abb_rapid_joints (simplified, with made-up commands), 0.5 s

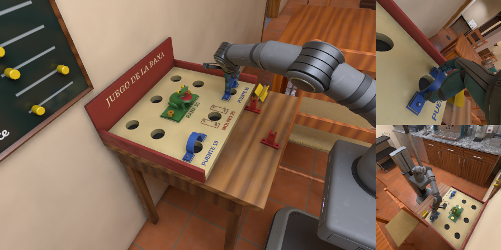R joints -5 61 -42 66 1 51 75, 566 -262 61, 0 1 -100, -1 -100 -1, 62, tips 13 3 104, 18 77 105, 3 78 105. Torso joints 477. Base. Camera 315 493 623, 38 -60 -70, -88 -47 -8
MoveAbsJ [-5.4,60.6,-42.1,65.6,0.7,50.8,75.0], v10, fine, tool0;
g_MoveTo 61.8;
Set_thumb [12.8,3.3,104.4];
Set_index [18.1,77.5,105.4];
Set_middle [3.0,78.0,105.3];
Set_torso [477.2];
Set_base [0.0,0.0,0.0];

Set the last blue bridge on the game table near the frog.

MoveAbsJ [-5.5,60.3,-42.1,65.9,0.6,50.7,75.0], v10, fine, tool0;
g_MoveTo 65.5;
Set_thumb [12.8,2.1,104.4];
Set_index [18.0,78.7,105.5];
Set_middle [3.4,80.6,105.4];
Set_base [-0.2,0.0,0.0];
